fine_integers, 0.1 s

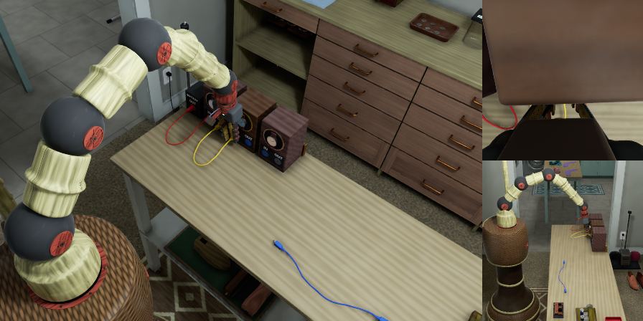R 670 286 56, 17 5 -98, 28 -96 0, 22. Base. Camera 88 -569 1127, 39 52 -76, 83 -55 4
67050,28574,5636,-30767,-4451,-2716,2238,0,0,0

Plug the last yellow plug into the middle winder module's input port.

66014,28250,6830,-30642,-4696,-2692,3659,-3,-2,2
